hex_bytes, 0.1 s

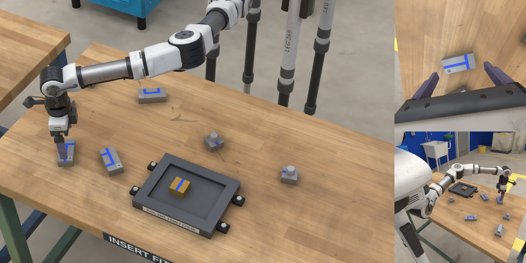R -362 1385 1266, 1 100 0, -4 0 100, 107. Base. Camera 1452, 1 73 68, 100 -1 0

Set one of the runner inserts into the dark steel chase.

8027FC80E800800800070800800800
